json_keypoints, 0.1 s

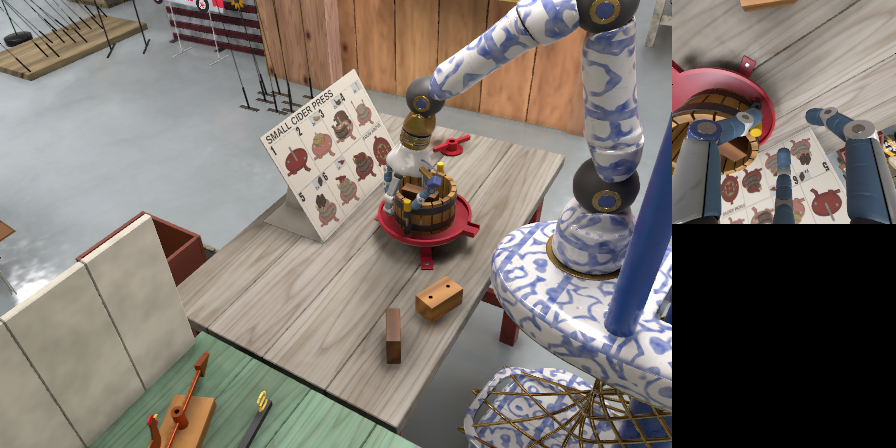R 418 156 184, 18 11 -98, 77 61 21, 57, tips 0 -37 147, 32 18 147, -32 18 147. Base. Camera -172 945 914, 55 -55 -62, -75 -66 -8
{"arm": {"points": [396.5, 143.0, 301.7, 388.7, 132.3, 176.3, 448.0, 179.4, 192.6], "thumb": [0.0, -36.8, 147.2], "index": [31.8, 18.2, 146.8], "middle": [-31.9, 18.3, 146.9]}, "base": [0.0, 0.0, 0.000]}

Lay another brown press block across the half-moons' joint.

{"arm": {"points": [361.4, 182.9, 284.2, 365.1, 181.4, 158.1, 422.7, 227.2, 183.3], "thumb": [0.0, -36.9, 147.1], "index": [31.9, 18.1, 146.8], "middle": [-31.9, 18.4, 146.9]}, "base": [-0.1, 0.2, 0.000]}
